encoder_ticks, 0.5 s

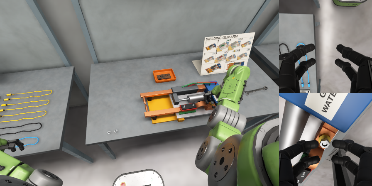R joints 42 23 39 32 137 129 -120, 458 -521 100, -9 15 -99, -85 -53 0, 25, tips 18 -20 131, 18 20 131, -18 20 131, -18 -20 130. L joints 57 -16 68 62 61 -149 5, 304 531 165, 0 0 -100, -100 -1 0, 45, tips 19 31 146, 18 -31 146, -18 -31 147, -18 31 146. Torso joints 815. Base. Head -9 54. Camera 105 -12 820, 57 -9 -81, -15 -99 0
2527,2307,2491,2408,3602,3515,681,25,18,-20,131,18,20,131,-18,20,131,-18,-20,130,2691,1863,2816,2752,2744,352,2108,45,19,31,146,18,-31,146,-18,-31,147,-18,31,146,815,0,0,2048,1949,2666

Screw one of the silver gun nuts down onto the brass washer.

2511,2303,2540,2341,3562,3483,351,14,18,-19,131,18,11,131,-18,11,131,-18,-11,130,2691,1862,2817,2752,2745,352,2108,46,19,31,146,18,-32,146,-18,-31,147,-18,31,146,815,0,0,2048,1950,2666
